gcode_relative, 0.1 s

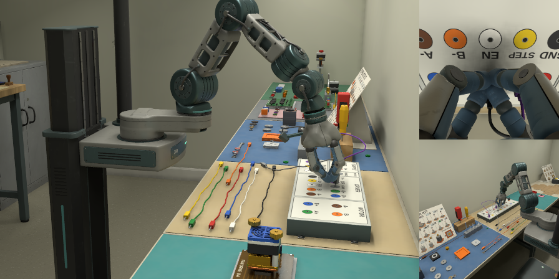R 641 -118 71, 27 1 -96, 67 71 19, 0, tips 0 -6 156, 10 0 158, 0 7 150, -11 0 154. Base. Camera 617 -1551 525, -21 95 -24, 98 22 1

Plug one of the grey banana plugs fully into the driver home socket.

G91 G1 X0.7 Y0.6 Z0.6 A0.0 B4.2 C0.0 S0.0
M100 (thumb) 0.0 0.0 0.9
M100 (index) 0.9 0.0 1.0
M100 (ring) -1.1 0.0 0.7
